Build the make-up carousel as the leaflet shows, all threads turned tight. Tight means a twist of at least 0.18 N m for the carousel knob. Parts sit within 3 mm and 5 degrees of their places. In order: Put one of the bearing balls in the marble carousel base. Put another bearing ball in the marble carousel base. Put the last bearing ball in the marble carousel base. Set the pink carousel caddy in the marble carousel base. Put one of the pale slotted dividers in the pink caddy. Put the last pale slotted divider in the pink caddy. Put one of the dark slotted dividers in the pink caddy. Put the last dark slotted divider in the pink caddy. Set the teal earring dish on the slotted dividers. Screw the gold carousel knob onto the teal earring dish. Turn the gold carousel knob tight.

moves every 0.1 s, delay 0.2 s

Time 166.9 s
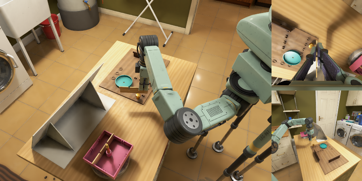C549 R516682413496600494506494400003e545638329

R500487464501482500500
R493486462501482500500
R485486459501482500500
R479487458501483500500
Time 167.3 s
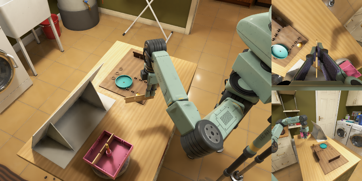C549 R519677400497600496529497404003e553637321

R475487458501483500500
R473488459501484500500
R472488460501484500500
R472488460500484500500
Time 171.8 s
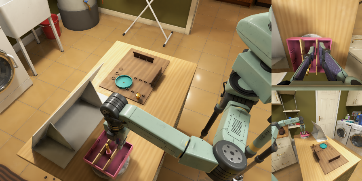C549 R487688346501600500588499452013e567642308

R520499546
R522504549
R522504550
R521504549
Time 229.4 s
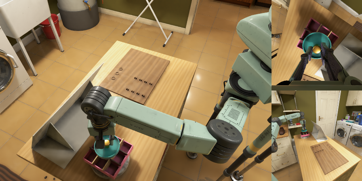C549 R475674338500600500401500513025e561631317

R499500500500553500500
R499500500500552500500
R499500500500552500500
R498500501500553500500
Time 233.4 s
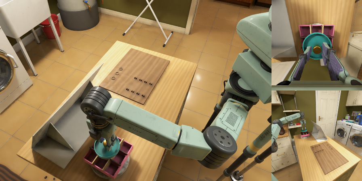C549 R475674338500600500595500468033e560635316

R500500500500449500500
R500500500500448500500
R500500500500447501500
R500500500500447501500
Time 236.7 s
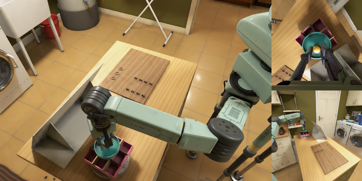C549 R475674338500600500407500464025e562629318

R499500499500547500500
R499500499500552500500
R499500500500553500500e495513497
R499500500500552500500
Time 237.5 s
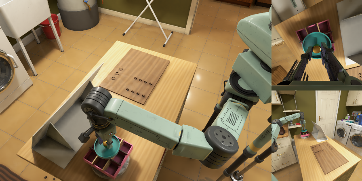C549 R476674338500600500448500586025e560637315

R498500501500552501500
R498500501500552501500
R498500501500552501500
R498500502500553501500e500497501
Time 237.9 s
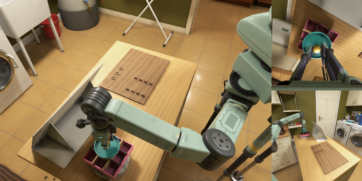C549 R476674337501600500525500597025e559640315

R498500502500552501500
R498500502500553501500
R499500502500554500500
R499500502500553500500e502495501
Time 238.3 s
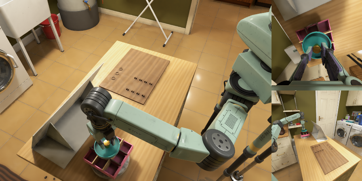C549 R475674337500600500586500550025e558640315

R499500502501553500500
R499500502501553500500
R500500503501553500500
R500500503500552500500e501497500
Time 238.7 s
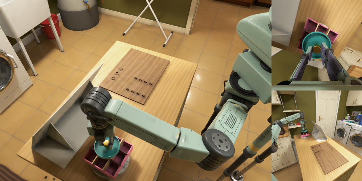C549 R475675337500600500596500473025e558640315

R500500502500553500500e503492501
R500500502500554500500
R501500502500551499500
R501500502500541499500
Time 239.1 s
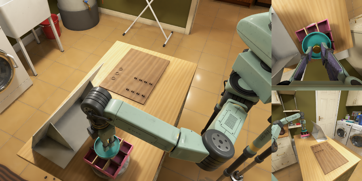C549 R475675337499600499548500412025e559639315

R501500501500530499500
R501500501500516500500
R501500501500506500500
hold
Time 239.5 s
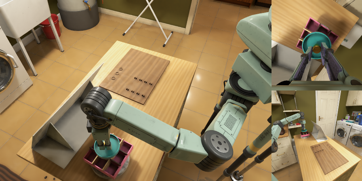C549 R475675337500600500495500400025e558641315

hold
R501500501500500499510
R501500501500500499508
hold
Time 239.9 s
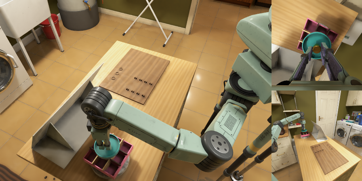C549 R475675338500600500492500400026e558641315

R500500500500499500500
R500500500500493500500
R500500500500483500500
R500500500500470500500
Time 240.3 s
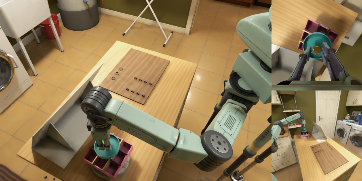C549 R475675338500600500496500400034e558641315

R500500499500456500500
R500500499500449500500
R500500500500448500500
R500500500500446500500
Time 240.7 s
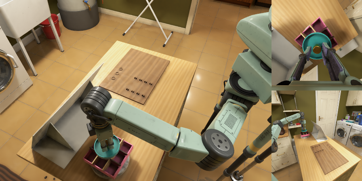C549 R475675338500600500553500415034e559639315

R500500500501446501500
R500500500500446501500
R500500500500447500500
R500500501500448500500
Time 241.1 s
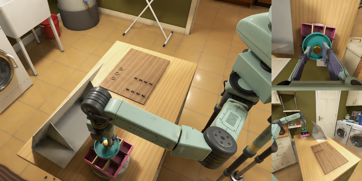C549 R475675338500600500598500482034e560636315

R500500500500447500500
R500499500501446500500e505488503
R500500500501446500500
R500500500500446500500
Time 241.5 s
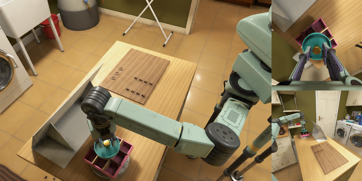C549 R475675338500600500587500550034e561633316

R500500500500447500500e500500500
R500499500500447500500
R500500500500446500500e500500500
R500500500500446500500e499503499
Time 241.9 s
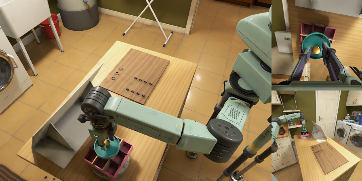C549 R475675338500600500514500599034e562629318

R500501500500447500500
R500500500500446500500e500498501
R500499500500447500500e499502499
R500500500500447500500
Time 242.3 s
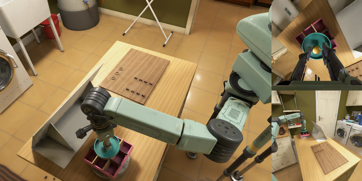C549 R475675338500600500437500578034e562629318

R500501500500446500500e499500500
R500500500500447500500e499503499
R500500500500446500500
R500500500500447500500e500500500
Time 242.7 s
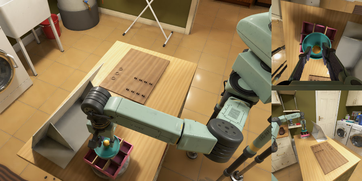C549 R475675338500600500400500508034e562630317

R500499501500447500500
R500500500500452500500e500498501
R500500500500464500500
R500500500500477500500
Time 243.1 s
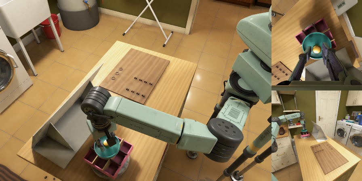C549 R475674338500600500423500436034e562628318

hold
R500500500500498500500
hold
R500500500500500500480
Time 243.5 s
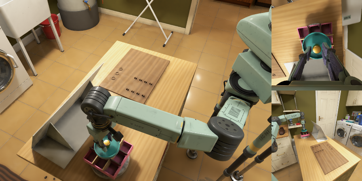C549 R475675338500600500438500421034e562628318

hold
hold
hold
hold
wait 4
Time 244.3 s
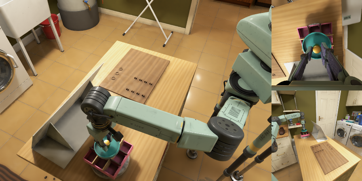C549 R475675338500600500438500421026e562628318

hold
R500500500500506500500
R500500500500517500500
R500500500500529500500
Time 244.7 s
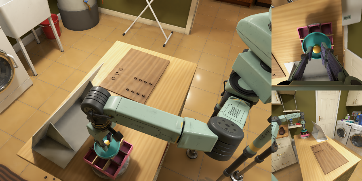C549 R475675338500600500435500424025e562628318

R500500500500542500500
R500500500500549500500
R500500500500553500500
R500500500500552500500
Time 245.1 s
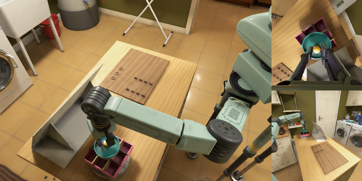C549 R475675338500600500404500472025e561631317

R499500499500553500500
R499500500500552500500
R499500500500552500500
R498500500500552500500
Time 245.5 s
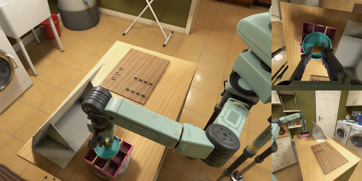C549 R476675338500600500413500549025e561635315

R498500500500552500500
R498500500500551500500
R498500500500552500500
R498500501500552501500
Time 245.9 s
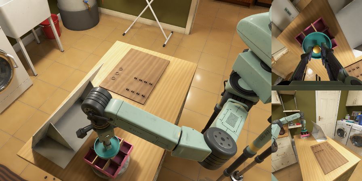C549 R476675338500600500465500594025e560637315

R498500501500552501500
R498500501500552501500e499498501
R498500501500552501500
R498500502500553501500
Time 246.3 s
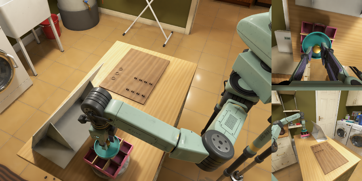C549 R476675337500600500541500591025e559640315

R498500502500553500500
R499500502500553500500e501495501
R499500502501553500500
R499501502501552500500
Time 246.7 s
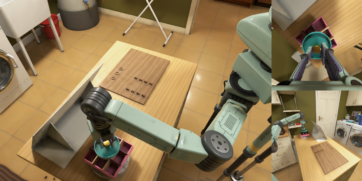C549 R475675337500600499597500524025e559640315

R499500502501553500500
R500501503501553500500e500499500
R500501502500552500500e503492501
R500501501500547500500
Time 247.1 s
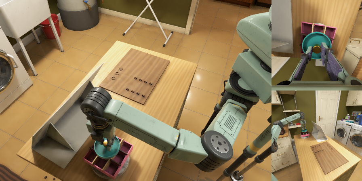C549 R475675337500600500585500448026e558640315

R499501501500537500500
R499501501500525500500
hold
hold
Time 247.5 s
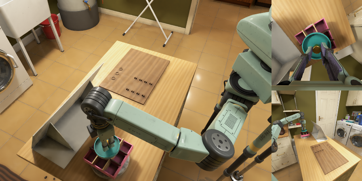C549 R475675337500600499546500411026e558640315

hold
R500502501501501500517
hold
hold
hold
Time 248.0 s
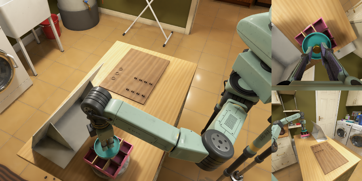C549 R475675338500600500544500410026e558640315

hold
hold
hold
hold
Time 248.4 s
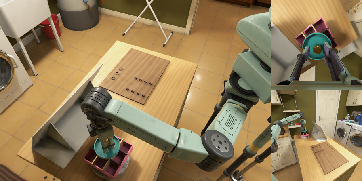C549 R475675338500600500544500410042e558640315

R500491500
R503482501
R516479505
R530481509
R539484513
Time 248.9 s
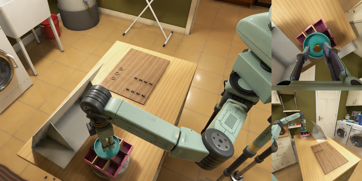C549 R477670338500600501544500410042e560637315

R543485514
R543486514
R542487514
R537488512
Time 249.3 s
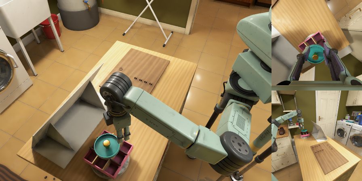C549 R494663344499600500544500410042e572634309

R529491509
R520494507
R514496505
R507498503
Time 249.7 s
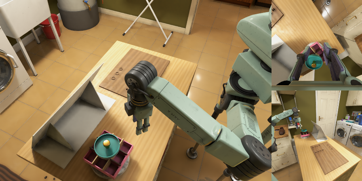C549 R508658349499600500544500410042e580632306

hold
hold
hold
hold
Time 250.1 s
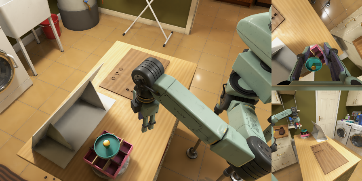C549 R511657350500600500544500410042e581632306

hold
hold
hold
hold
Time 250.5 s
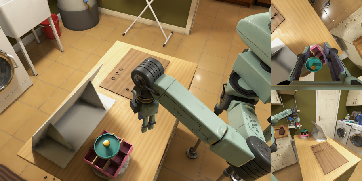C549 R511658350500600500544500410042e581632306

hold
hold
hold
